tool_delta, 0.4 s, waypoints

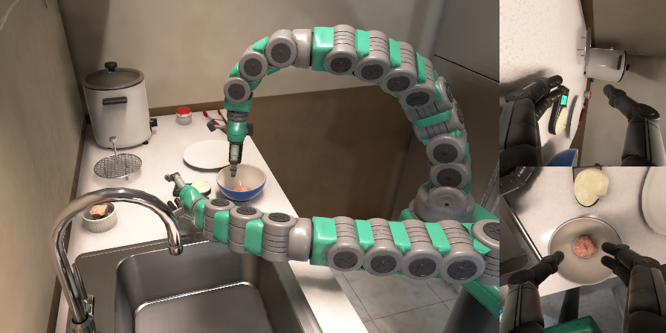R -41 606 969, -7 100 -3, 3 3 100, 55, tips 0 -37 146, 12 36 146, -12 36 146. L -214 644 890, -61 20 76, -13 -98 16, 60, tips 0 39 146, 12 -38 147, -12 -38 147. Camera 718, 0 53 85, 100 -1 0

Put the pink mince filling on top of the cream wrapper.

R480498499497492501501t500500500i500500500m500499500 L500501500500500500501t500500500i500500500m500500500
